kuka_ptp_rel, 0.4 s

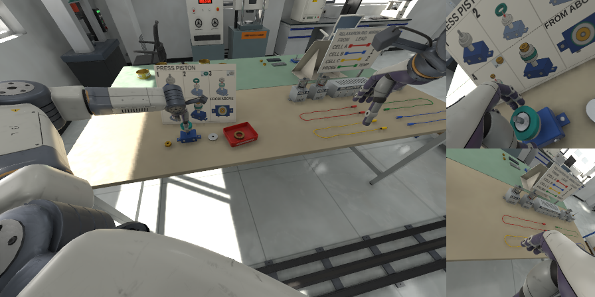R joints 88 41 -57 101 -117 99 -131, 593 -196 1138, 0 0 -100, 100 0 0, 96, tips 15 -12 123, 21 106 124, 4 106 125, -13 107 122, -28 104 102. L joints 101 66 -113 106 52 -70 87, 569 398 916, 0 0 -100, -81 -59 0, 62, tips 15 -8 124, 24 -86 125, 6 -86 125, -10 -41 61, -22 -40 55. Torso joints 664. Head 22 49. Camera 122 29 1373, 61 25 -75, 37 -93 0

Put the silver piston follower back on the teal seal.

R: PTP_REL {A1 -0.10, A2 0.05, A3 -0.01, A4 -0.11, A5 -0.02, A6 -0.14, A7 -0.12}
L: PTP_REL {A1 4.02, A2 -2.10, A3 1.82, A4 -0.08, A5 4.37, A6 -5.24, A7 -0.80}
L: GRIP(67.6)
L: SET_thumb({thumb_x -0.1, thumb_y 1.9, thumb_z 0.0})
L: SET_index({index_x 0.1, index_y -3.4, index_z 0.0})
L: SET_middle({middle_x 0.0, middle_y -2.3, middle_z 0.0})
L: SET_ring({ring_x 0.1, ring_y 0.1, ring_z 1.1})
L: SET_little({little_x -0.5, little_y 0.0, little_z 1.2})
